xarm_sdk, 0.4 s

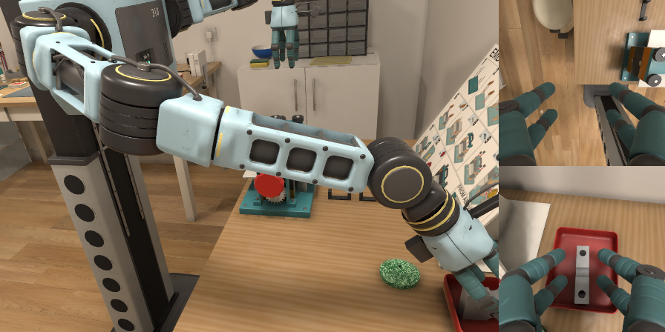R 734 -337 867, 64 8 -76, 13 -99 1, 36, tips 19 -26 131, 19 26 131, -19 26 131, -19 -26 131. L 374 237 1041, 0 0 -100, -1 -100 0, 61, tips 19 38 131, 19 -39 131, -19 -39 131, -19 39 131. Base. Camera 546 -757 1257, -26 85 -46, 96 24 -10
right.set_servo_cartesian([733.7, -336.7, 866.8, 179.5, -40.1, 7.6])
right.set_gripper_position(275)
right.move_thumb(18.7, -26.3, 131.3)
right.move_index(18.6, 26.1, 130.6)
right.move_middle(-18.6, 26.1, 130.9)
right.move_ring(-18.6, -26.4, 131.2)
left.set_servo_cartesian([374.4, 237.4, 1040.8, 179.9, 0.2, -0.4])
left.set_gripper_position(463)
left.move_thumb(18.9, 38.4, 131.3)
left.move_index(18.6, -38.6, 131.0)
left.move_middle(-18.6, -38.7, 131.1)
left.move_ring(-18.6, 38.9, 131.0)
base.move(0.0, 0.0, 0.0)

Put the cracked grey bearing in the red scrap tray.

right.set_servo_cartesian([667.0, -326.3, 934.0, 180.0, -33.6, 7.6])
right.set_gripper_position(466)
right.move_thumb(18.7, -38.7, 131.2)
right.move_index(18.6, 38.8, 131.5)
right.move_middle(-18.6, 38.7, 130.9)
right.move_ring(-18.6, -39.2, 131.2)
left.set_servo_cartesian([374.3, 237.2, 1040.9, 179.8, 0.2, -0.3])
left.move_thumb(18.9, 38.6, 131.3)
left.move_index(18.6, -39.0, 131.0)
left.move_middle(-18.6, -39.3, 131.1)
left.move_ring(-18.6, 39.3, 131.0)
base.move(0.1, 0.1, 0.0)
